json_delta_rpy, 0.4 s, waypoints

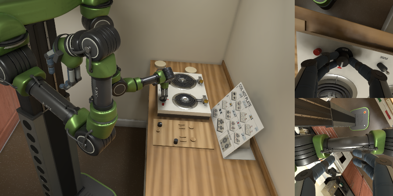R 303 -214 1597, -47 -1 -88, 88 0 -47, 40, tips 0 -29 145, 12 28 146, -12 28 146. L 255 656 956, 2 2 -100, -63 77 0, 21, tips 0 19 145, 12 -19 146, -12 -20 146. Base. Camera 849 -649 2049, -38 69 -62, 85 52 6

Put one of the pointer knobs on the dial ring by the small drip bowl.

{"right": {"position": {"x": 0.0, "y": 0.1, "z": 0.0}, "thumb": {"thumb_x": 0.0, "thumb_y": 0.3, "thumb_z": 0.1}, "index": {"index_x": 0.0, "index_y": 0.3, "index_z": 0.1}, "middle": {"middle_x": 0.0, "middle_y": 0.3, "middle_z": 0.1}}, "left": {"position": {"x": 0.2, "y": 0.3, "z": -0.2}, "grip": 0.16, "thumb": {"thumb_x": 0.0, "thumb_y": 0.2, "thumb_z": 0.1}, "index": {"index_x": 0.0, "index_y": -0.5, "index_z": 0.0}, "middle": {"middle_x": 0.0, "middle_y": -0.5, "middle_z": 0.0}}, "base": {"forward": -0.1, "left": -0.3, "turn_left": 0.0}}
